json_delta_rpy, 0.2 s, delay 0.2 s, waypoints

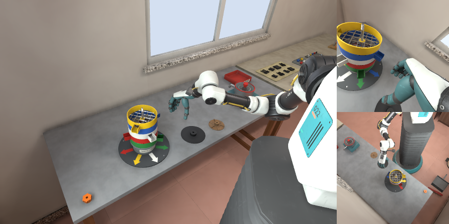R 425 -367 167, 10 17 -98, 88 -47 1, 64, tips 15 -1 124, 21 79 126, 4 79 125, -13 79 122, -27 80 109. Base. Camera 316 398 790, 15 -76 -63, -97 -22 3

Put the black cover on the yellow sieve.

{"arm": {"position": {"x": -49.8, "y": -26.7, "z": -48.8}, "rotation": {"roll": -5.5, "pitch": 2.9, "yaw": -15.9}, "grip": 0.50, "thumb": {"thumb_x": 0.0, "thumb_y": 12.0, "thumb_z": 0.0}, "index": {"index_x": 0.0, "index_y": -2.9, "index_z": 0.0}, "middle": {"middle_x": 0.0, "middle_y": -2.5, "middle_z": 0.0}, "ring": {"ring_x": 0.0, "ring_y": -1.1, "ring_z": -0.1}, "little": {"little_x": 0.0, "little_y": -0.2, "little_z": -0.3}}, "base": {"forward": 0.3, "left": -0.2, "turn_left": 0.0}}
